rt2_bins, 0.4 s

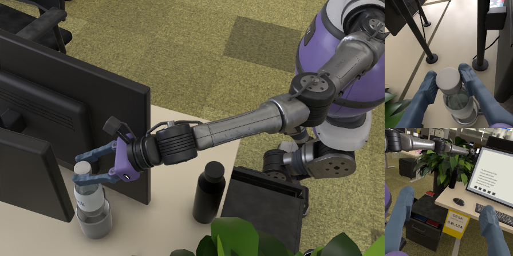R 479 -68 333, -28 96 -7, 96 28 -4, 100. L 601 837 279, 85 29 -44, 32 -95 0, 31. Camera 323 1193 954, 11 -62 -78, -96 -28 8

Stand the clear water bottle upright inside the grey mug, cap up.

0 128 128 128 128 128 128 0 128 127 109 128 128 128 195
